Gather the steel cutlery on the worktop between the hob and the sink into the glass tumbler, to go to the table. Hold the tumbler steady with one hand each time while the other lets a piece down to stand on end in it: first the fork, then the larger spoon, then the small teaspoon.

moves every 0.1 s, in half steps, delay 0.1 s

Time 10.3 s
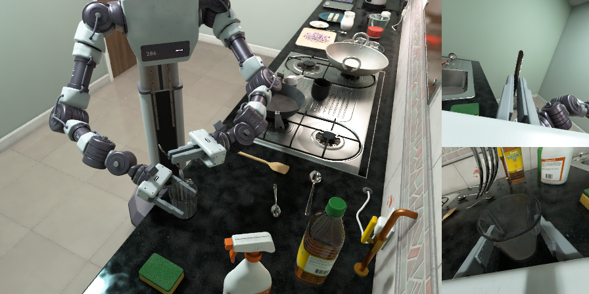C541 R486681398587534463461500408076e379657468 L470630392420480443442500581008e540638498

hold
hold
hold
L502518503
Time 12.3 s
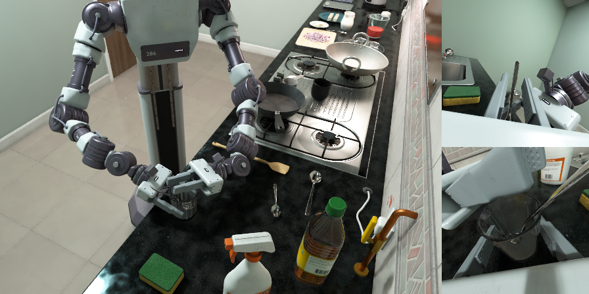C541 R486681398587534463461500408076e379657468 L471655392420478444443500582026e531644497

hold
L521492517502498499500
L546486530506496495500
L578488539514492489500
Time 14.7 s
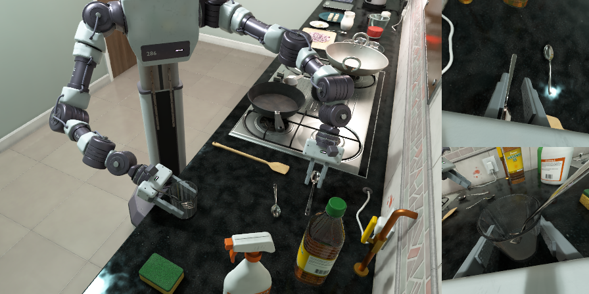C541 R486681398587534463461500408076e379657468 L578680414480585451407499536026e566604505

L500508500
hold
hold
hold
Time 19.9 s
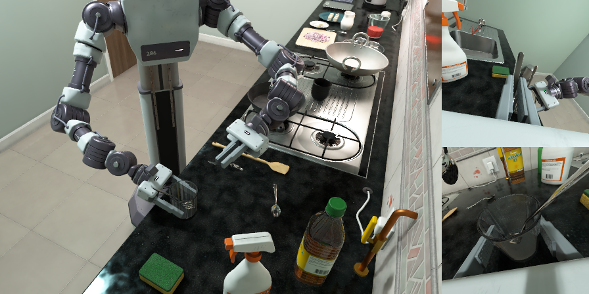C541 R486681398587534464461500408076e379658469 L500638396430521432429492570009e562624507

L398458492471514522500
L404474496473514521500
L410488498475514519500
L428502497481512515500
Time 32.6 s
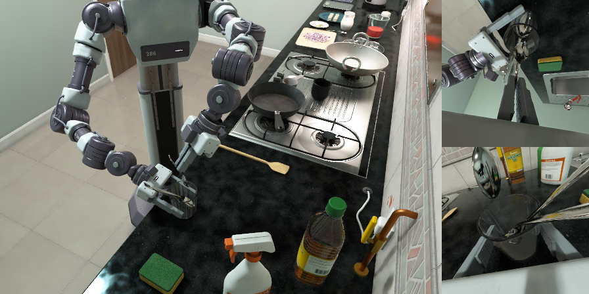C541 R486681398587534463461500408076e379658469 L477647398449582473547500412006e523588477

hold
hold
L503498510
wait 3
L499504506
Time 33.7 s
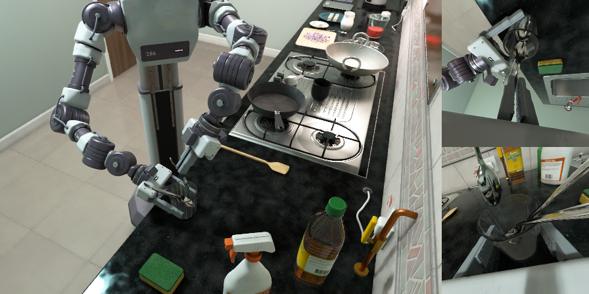C541 R486681398587534463461500408076e379658469 L478653398449582473547500412006e526594478

L506570508
L506560508
L503544508
L502530506500500500520
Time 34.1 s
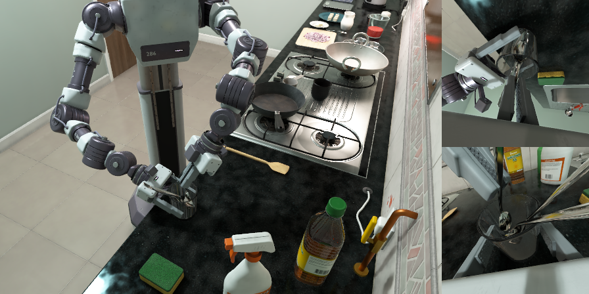C541 R486681398587534463461500408076e379658469 L479666399449582473547500412006e526600478

L502514506
L501502504
hold
hold
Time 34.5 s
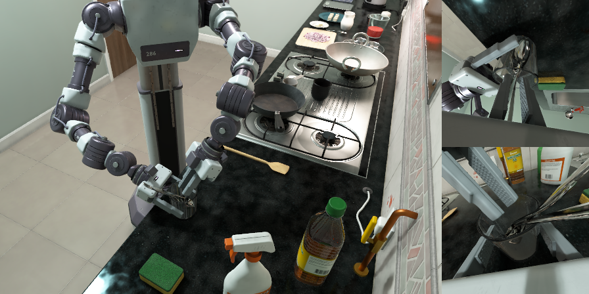C541 R486681398587534463461500408076e379658469 L479670399449582473547500412023e526603478

hold
hold
hold
R501500502501500502527 L513474513
L527448519
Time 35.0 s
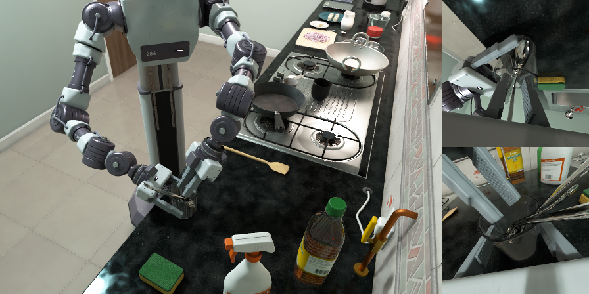C541 R486681398587534463461500408077e379658469 L479670399449582473547500412026e526603478

L545424526
R499494506 L554414534500500500540
R478490514 L559406538500500500540e557442525
R451486525 L558412539501500502540e551440527
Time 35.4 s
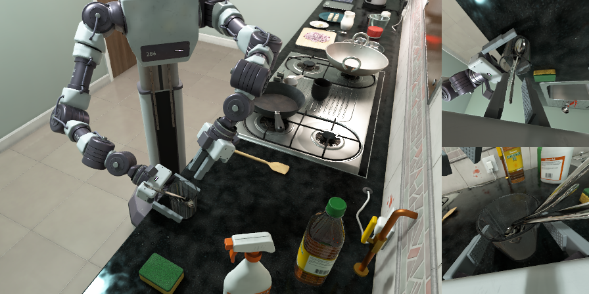C541 R486681398587534464461501408104e379658468 L489654404450582473547499412029e536597482

R423480534 L547428532501502502540e537446522
R408476540 L531452524500502500540e519458515
R405466540 L514476512500500500540
R411460538 L505492506500500500540
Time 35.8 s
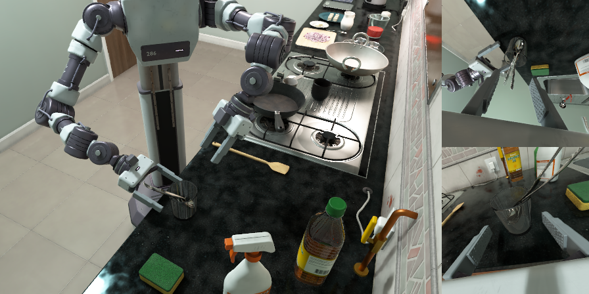C541 R469677405586535463461500408104e365656474 L497641409449582473546499411063e546586488

R431464532 L501500504500500500537
R454472522
R480482513
R494492505
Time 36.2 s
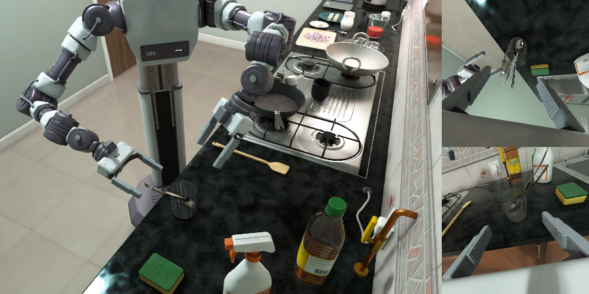C541 R456670411586535463461501408104e350650480 L497641409449582473547500412099e547585488

hold
hold
hold
L501498504
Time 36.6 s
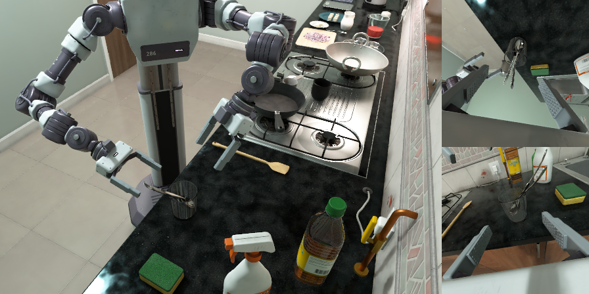C541 R456670411587534464461501408104e349649480 L497641409449582473547500412104e547585488

hold
hold
hold
hold
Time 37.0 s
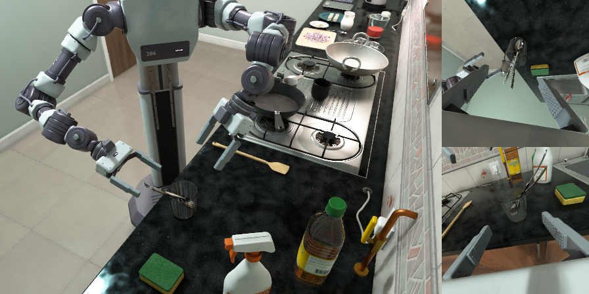C541 R456670411587534464461501408104e349649480 L497641409449582473547500412104e547585488

hold
hold
hold
hold
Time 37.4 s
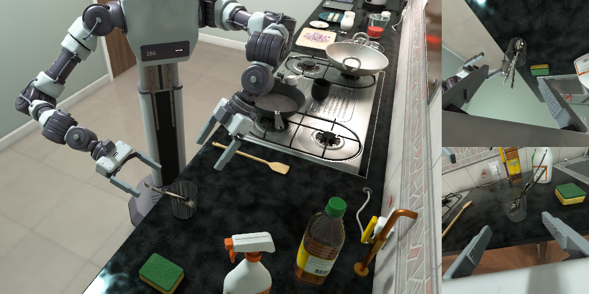C541 R456670411587534464461501408104e349649480 L498641409449582473547500412104e547585488

done
